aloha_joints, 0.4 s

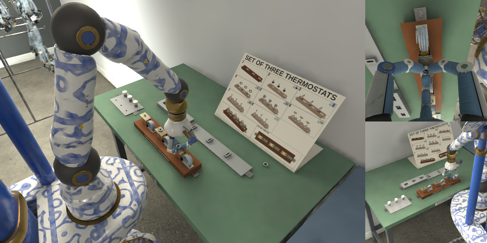R joints -3 11 9 131 -2 38 -140, 379 66 914, 0 0 -100, -90 44 0, 13, tips 0 -14 132, 12 7 131, -13 7 132. Torso joints 512. Base. Camera 124 -490 1559, 34 68 -65, 89 -46 -2
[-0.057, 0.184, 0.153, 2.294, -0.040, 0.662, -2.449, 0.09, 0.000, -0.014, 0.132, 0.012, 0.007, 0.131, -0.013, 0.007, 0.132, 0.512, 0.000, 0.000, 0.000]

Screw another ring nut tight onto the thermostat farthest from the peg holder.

[-0.230, 0.181, -0.028, 2.300, 0.006, 0.654, -1.632, 0.00, 0.000, -0.011, 0.130, 0.007, 0.005, 0.128, -0.007, 0.003, 0.128, 0.513, 0.000, 0.000, 0.000]
